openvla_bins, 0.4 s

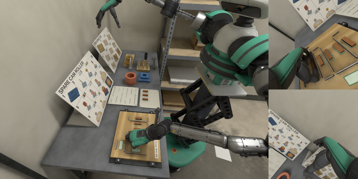R -148 -372 725, 0 74 67, -100 0 1, 96, tips 15 -12 123, 21 106 124, 4 106 125, -13 107 122, -28 104 102. L 12 273 640, -3 74 68, 100 9 -5, 22, tips 17 -21 107, 17 -71 108, 6 -46 62, -10 -42 56, -22 -42 51. Base. Camera 657, 3 -73 -68

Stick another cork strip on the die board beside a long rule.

128 128 128 128 128 128 255 128 128 128 128 128 128 128 128 128 128 128 128 128 128 128 128 127 128 128 128 128 74 126 137 130 127 119 130 128 128 128 128 128 128 128 128 128 128 128 128
